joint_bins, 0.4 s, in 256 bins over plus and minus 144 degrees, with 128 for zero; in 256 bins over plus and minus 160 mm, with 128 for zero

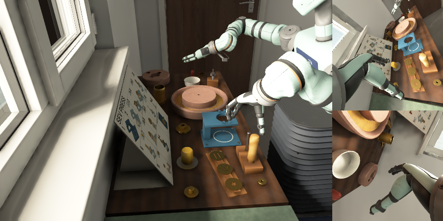R joints 81 79 -60 128 58 -104 52, 590 -303 158, 44 -75 -50, 86 51 0, 81, tips 13 -17 100, 18 92 102, 3 97 100. L joints 67 91 -20 73 155 -114 -8, 531 454 251, 0 0 -100, -58 82 0, 81, tips 13 10 103, 18 -89 104, 3 -90 105. Torso joints 128. Base. Camera 735 1044 661, 1 -86 -52, -100 2 -5

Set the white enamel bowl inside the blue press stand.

123 125 123 126 117 131 132 255 128 131 130 128 128 128 128 128 128 128 128 128 128 128 128 128 255 128 128 128 128 128 128 128 128 128 128 128 128 128
